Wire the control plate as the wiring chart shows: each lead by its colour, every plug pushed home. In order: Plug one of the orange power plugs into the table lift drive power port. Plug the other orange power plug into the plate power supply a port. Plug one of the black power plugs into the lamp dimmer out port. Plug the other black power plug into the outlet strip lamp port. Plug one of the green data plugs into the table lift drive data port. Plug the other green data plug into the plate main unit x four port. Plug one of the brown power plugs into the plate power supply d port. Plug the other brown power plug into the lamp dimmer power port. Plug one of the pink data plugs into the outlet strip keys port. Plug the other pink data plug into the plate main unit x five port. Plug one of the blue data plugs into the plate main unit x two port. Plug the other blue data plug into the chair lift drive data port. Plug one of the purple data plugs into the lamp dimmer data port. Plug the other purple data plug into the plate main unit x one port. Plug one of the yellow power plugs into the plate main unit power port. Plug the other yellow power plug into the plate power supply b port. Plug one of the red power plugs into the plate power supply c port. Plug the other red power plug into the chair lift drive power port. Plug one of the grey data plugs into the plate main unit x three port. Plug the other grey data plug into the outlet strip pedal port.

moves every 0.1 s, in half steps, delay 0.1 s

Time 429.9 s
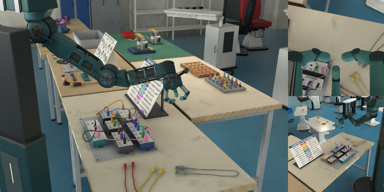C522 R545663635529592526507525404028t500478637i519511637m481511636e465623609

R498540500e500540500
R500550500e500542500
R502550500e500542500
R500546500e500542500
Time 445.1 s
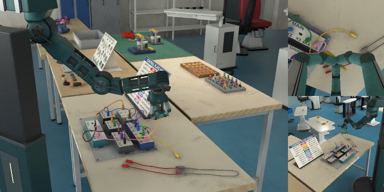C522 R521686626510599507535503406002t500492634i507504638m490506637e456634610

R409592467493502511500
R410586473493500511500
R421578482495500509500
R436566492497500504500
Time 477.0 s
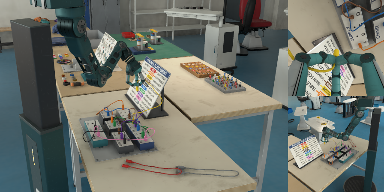C522 R493675724517598511418508557001t500491637i505503635m491505637e442648674

R445572525498508502500
R442614507495512509500
R449616498495510509500t500510493i491495493m512493490
R459604491495508509500t500511492i490494492m514492489
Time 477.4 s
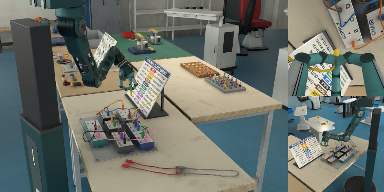C522 R482689729517598510421508561001t500491637i505503635m491505637e437649674

R466588490497508506500
R473566493499506504500
R481550494499504504500
R490536497t500510493i492495493m512493490
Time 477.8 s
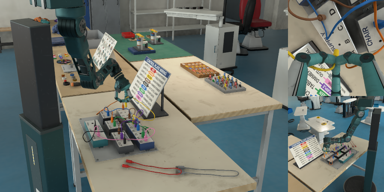C522 R475706727514599507424506564001t500491638i505503635m491505638e434650672

R498524500t500509494i493496494m510494492
R500512500
hold
hold
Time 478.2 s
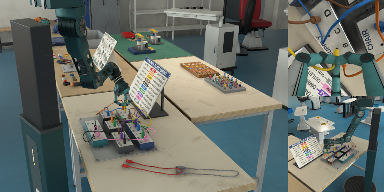C522 R475710727513599506424506565001t500491638i505503636m491505638e434650672

hold
hold
hold
R502498500
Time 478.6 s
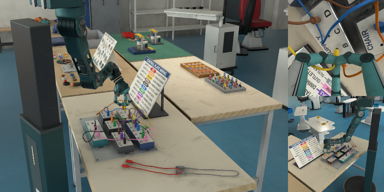C522 R475710727513599506424506565001t500491638i505503636m491505638e434651672

hold
hold
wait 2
R498500502t500510493i492495493m512493491
R498502502502500500500t500511492i490494492m513492489
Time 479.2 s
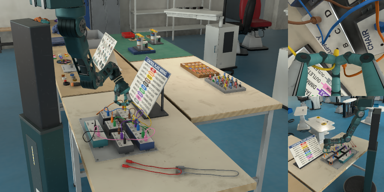C522 R475710727513599506424506565001t500491638i505503636m491505638e434651672

R498504502i490494491
R500506500
Rm514492488
hold
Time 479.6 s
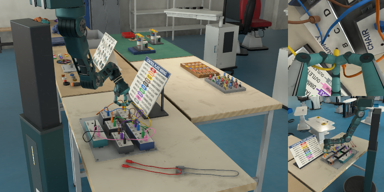C522 R475711727513599507424505565001t500491638i505503636m491505638e434651672

hold
R500502500
hold
R500504500
R500506500
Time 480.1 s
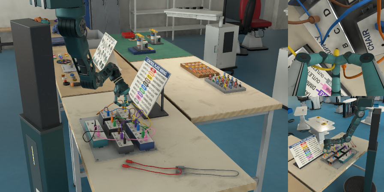C522 R475711727513599507424505565000t500491638i505503636m491505638e434651672

R500506500
R500508500
R502510500495500507500t500512491i489494490m515492488
R502510498490500513500t500513490i487493489m516491486
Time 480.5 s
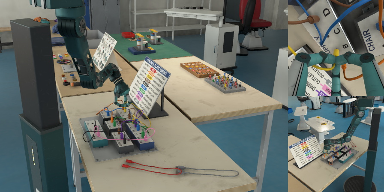C522 R475713727513599507424505565001t500491638i505503636m491505638e434650672

R502512498488502518500t500514489i486492487m518490484
R501516496488502518500t500515488i485492486
R499514496492500513500
hold
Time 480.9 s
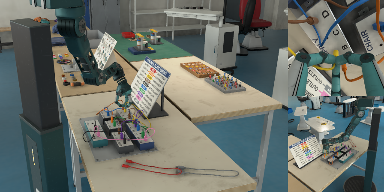C522 R475714727502600500424501565001t500491638i506503636m491505637e437647677

hold
R498506496
hold
hold
R497508494t500517486i483490483m521488480
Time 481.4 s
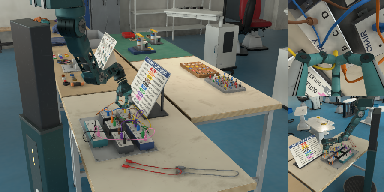C522 R475714727500600499424501565001t500491638i506503636m491505637e438647678

R497512492i482490482m522488479
R497516490496500502500t500518485
R495520489494500503500
R494524487492500503500
R494528485
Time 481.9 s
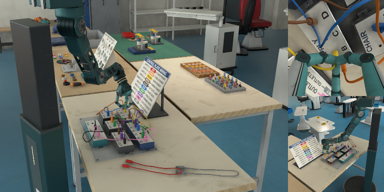C522 R475714727501600499424501565001t500491637i506503635m491505637e438646678

R494530483
R494530483495500505500
hold
hold
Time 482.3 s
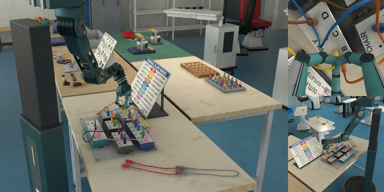C522 R475714727501600498424502565001t500491637i506503635m491505637e438646679

R497514492498500500500t500517487i482490484m521488481
R500502498500500500500t500510491i490494490m514492487
R500500500500500500500t500496497i504502498m500500496
R500500500t500488499i512507501m491505499
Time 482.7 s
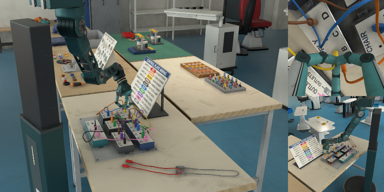C522 R475714727501600498424502565001t500491637i506503635m491505637e438647678

R500496500t500486500i514508502m489506500
R500488500t500489501
R500470500t500496500i505503501m495503501
R500450500m499501500
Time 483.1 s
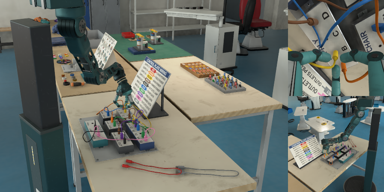C522 R475713727501600498424502565026t500478636i517510636m482510636e438647678

R500434500t500501500
R503430496
R525446475499502506500
R548470448500504512500
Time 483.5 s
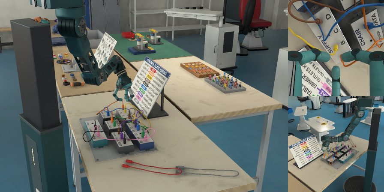C522 R475701726501600498424502565028t500478636i519511636m481511636e438647677

R566486419498506516500
R574494402498508518500
R575498390496512519500
R568500385496514519500
